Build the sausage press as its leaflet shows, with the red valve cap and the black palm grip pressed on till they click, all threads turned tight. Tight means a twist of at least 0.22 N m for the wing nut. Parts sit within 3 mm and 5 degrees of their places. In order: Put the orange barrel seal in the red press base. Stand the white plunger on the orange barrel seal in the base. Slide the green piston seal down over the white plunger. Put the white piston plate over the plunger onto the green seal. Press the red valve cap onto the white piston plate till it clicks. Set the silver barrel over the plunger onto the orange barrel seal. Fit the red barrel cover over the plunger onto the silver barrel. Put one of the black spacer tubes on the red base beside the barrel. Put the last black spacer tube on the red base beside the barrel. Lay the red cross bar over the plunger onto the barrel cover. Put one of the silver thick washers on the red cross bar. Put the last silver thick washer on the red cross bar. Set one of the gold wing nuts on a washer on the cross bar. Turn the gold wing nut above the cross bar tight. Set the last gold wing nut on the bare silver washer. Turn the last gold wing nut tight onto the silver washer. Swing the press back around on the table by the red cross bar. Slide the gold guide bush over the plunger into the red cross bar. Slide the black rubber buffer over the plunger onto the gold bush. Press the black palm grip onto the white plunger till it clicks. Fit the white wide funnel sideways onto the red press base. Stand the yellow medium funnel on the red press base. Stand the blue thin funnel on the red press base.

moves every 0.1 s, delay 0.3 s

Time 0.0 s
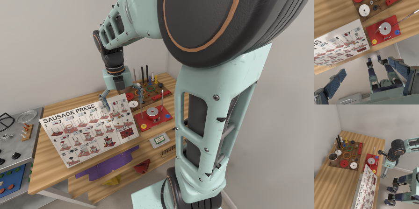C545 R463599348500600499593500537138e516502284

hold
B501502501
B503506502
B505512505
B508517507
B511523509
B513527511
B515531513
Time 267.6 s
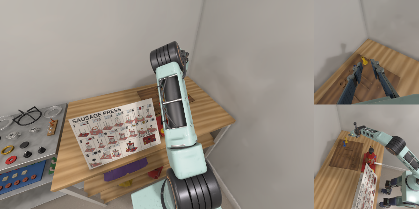C545 R548623466521574564595500470032e509541342

R505529536509485500500
R509520529508489501500
R508513519506493501500
R507506510504497501500
R503502503502499501500
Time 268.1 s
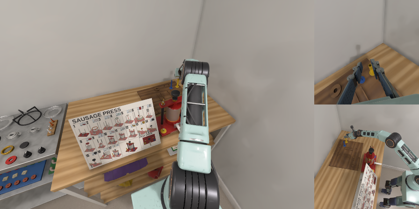C545 R547640484501563578600500499032e536558351

hold
hold
R501508500
R501517500
R501522500501500500500
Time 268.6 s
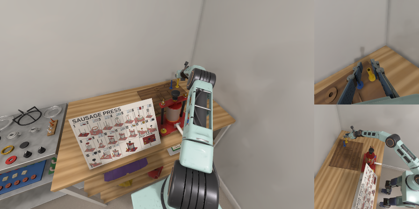C545 R549643490495558581600501505032e545567352

R501520501
R500516500
R499511500
R500505500
R500503500
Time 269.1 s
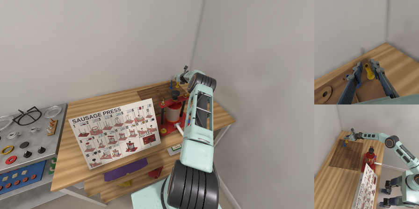C545 R549652490495557582600501505032e547573353

R500501500
hold
R500500500500500500477
hold
R500500500
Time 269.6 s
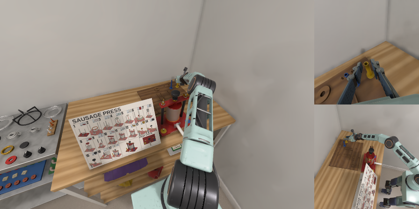C545 R549654490495557582600501505032e548576353

hold
hold
hold
hold
hold
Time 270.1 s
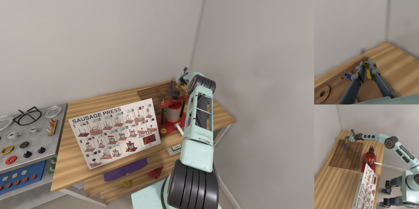C545 R549654490495557582600501505014e548576353

R501488500
R503475501
R505461502501500501500
R505453502502499500500
R504449495501497500500
R502450486499494500500e506461484
R499454476497491500500
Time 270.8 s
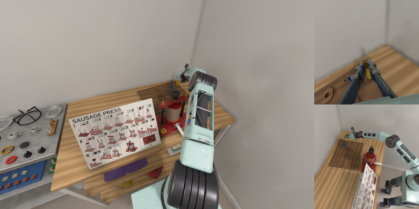C545 R550647490495557582600501506014e547570352

R495460468496488499500
R493464462495485499500
R492467458493484499500
R490470456493483498500
R489473456493483498500
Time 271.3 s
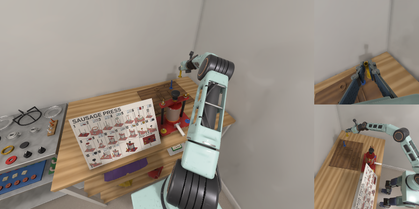C545 R551620481485558580598500518014e552549343

R489473455493483498500
R489473454494482497500
R489473454496481498500
R489474454497481499500
R490476456499481501500
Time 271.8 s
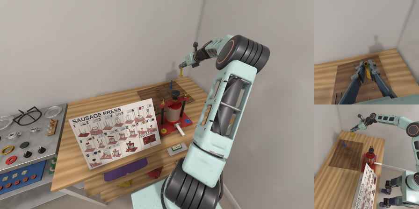C545 R546603457466567566589500546014e557532328

R489478458501481502500
R489480457503482503500
R489482454503483504500
R488482451502483504500
R487483450500484503500
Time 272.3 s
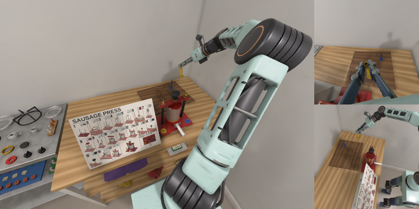C545 R541590436450570551571500570014e560523314

R487485450500485501500
R487485450500486500500
R488485448499486500500
R488487448499487500500
R486496450499487501500
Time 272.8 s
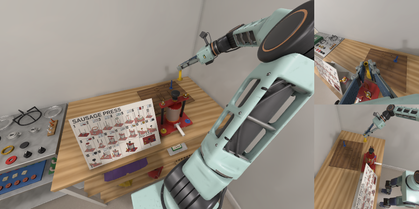C545 R534580407433565535546499589014e560515300

R485506450499487501500
R485520456499488501500
R485532463500490502500
R486542471500492502500
R487546478500494502500
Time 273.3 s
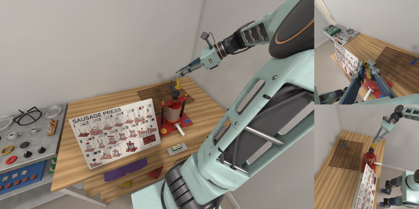C545 R528576380427565519525500597014e551507287

R488549484500495501500
R489551488500496501500
R491552491500497501500
R492552493500499501500
R492551495500499502500
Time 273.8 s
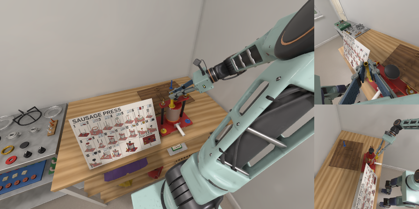C545 R520598365422562509512500599014e554508287

R492551496
R493549498500500501500
R493545499
R495536500500500500500
R497524500500500500500
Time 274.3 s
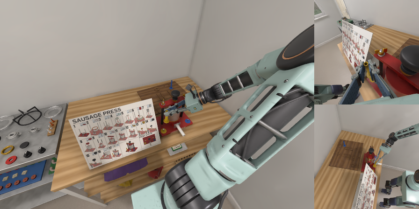C545 R515627362419558506508500600014e570520299

R499513500
R500504500
hold
hold
R500504500
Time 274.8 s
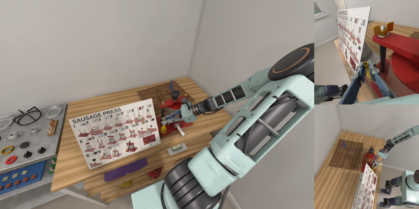C545 R513643361418557506507501600014e580532307

R500508501
R500509501
R500508500
R500508500
R500508500
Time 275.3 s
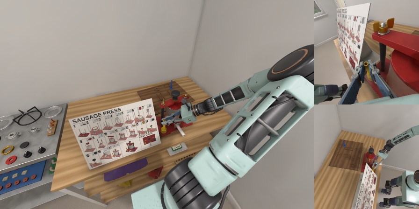C545 R513645362418557506508500600014e580533308

R500509500
R500508500
hold
hold
R500501500500500500511
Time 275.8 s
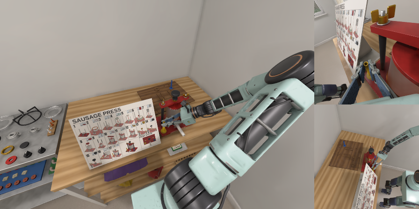C545 R513649361418557506507501600014e582537310

hold
hold
hold
R500498500
R501487500500501500500
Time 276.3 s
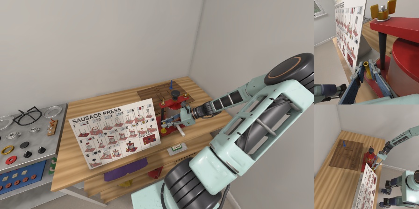C545 R513651362418557506508500600018e583538310

R501474499500502499500
R500460498500504498500
R500450498500506497500
R501446498500508497500
R501445499499510497500
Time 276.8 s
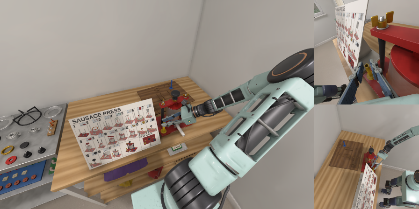C545 R513645361418557507509500600025e581533307

R500445505499512497500
R500448514499514497500
R499456529499514498500
R499465542499515499503
R499475550499515500500
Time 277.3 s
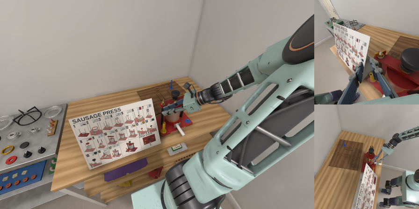C545 R514620361424563518523500597025e556509287

R499482554499514500500
R499490556500513500500
R501495557501514500500
R503499558501515500500
R505502557501515500500
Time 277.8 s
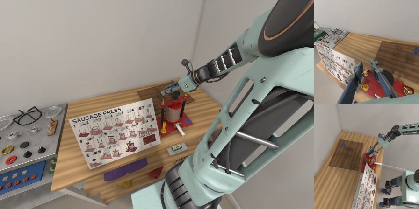C545 R513600383436567537551501586028e544505285

R507508557501516500500
R510514554501516500500
R512519553501517500500
R514523550501517500500
R514526550500517499500
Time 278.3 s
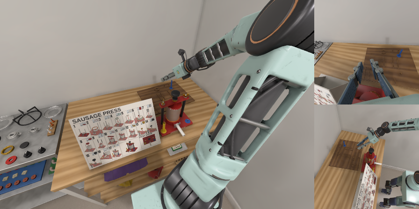C545 R514599410446567550569501573028e550511300

R514528548500517499500
R513529548500517499500
R513530547499517499500
R513531547499517499500
R512533546499518499500
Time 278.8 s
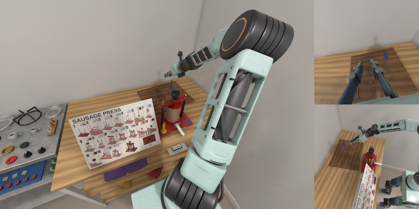C545 R520612441465567565589502546028e549521319

R514534546499518499500
R513533545499517499500
R513533542499516499500
R512531538500515498500
R511526529500512498500
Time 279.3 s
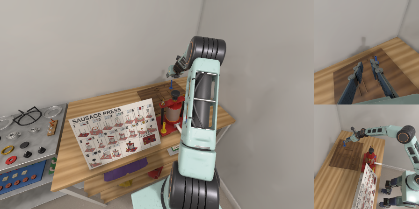C545 R527629466486570570599502517028e533537340

R507519519501508499500
R505510508
hold
hold
R500500500
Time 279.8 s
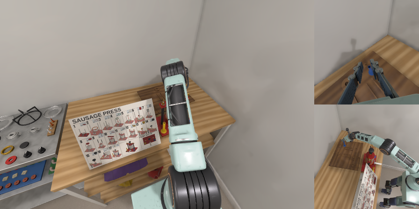C545 R533643483503571570600501494028e517562353

R500502500
R501508500499500499500
R501515500
R500519500
R501520500
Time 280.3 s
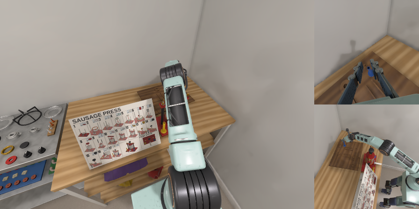C545 R533644484505571571600501493028e517563353

R500515500
R500510500
R500504500
R501502500
hold
